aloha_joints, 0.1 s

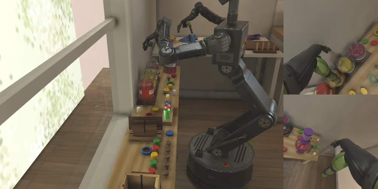R joints 66 68 -34 119 -109 96 -140, 445 -322 326, 0 0 -100, 100 0 0, 96, tips 15 -12 123, 24 105 124, 6 106 125, -10 40 67, -22 39 59. L joints 77 35 -55 108 52 -102 57, 520 139 292, 0 0 -100, -100 0 0, 96, tips 15 12 123, 24 -105 124, 6 -106 125, -10 -40 67, -22 -39 59. Torso joints 385. Base. Camera -291 1777 825, 44 -79 -44, -88 -47 -4
[1.337, 0.611, -0.963, 1.892, 0.913, -1.773, 0.989, 1.00, 0.015, 0.012, 0.123, 0.024, -0.105, 0.124, 0.006, -0.106, 0.125, -0.010, -0.040, 0.067, -0.022, -0.039, 0.059, 1.145, 1.184, -0.596, 2.080, -1.897, 1.680, -2.446, 1.00, 0.015, -0.012, 0.123, 0.024, 0.105, 0.124, 0.006, 0.106, 0.125, -0.010, 0.040, 0.067, -0.022, 0.039, 0.059, 0.385, 0.000, 0.000, 0.000]

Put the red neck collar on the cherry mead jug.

[1.315, 0.675, -0.939, 1.927, 0.928, -1.768, 0.978, 1.00, 0.015, 0.008, 0.124, 0.024, -0.099, 0.125, 0.006, -0.101, 0.125, -0.010, -0.040, 0.066, -0.021, -0.039, 0.059, 1.115, 1.153, -0.622, 2.039, -1.940, 1.633, -2.467, 1.00, 0.015, -0.008, 0.124, 0.024, 0.099, 0.125, 0.006, 0.101, 0.125, -0.010, 0.040, 0.067, -0.021, 0.039, 0.059, 0.385, 0.000, 0.000, 0.000]
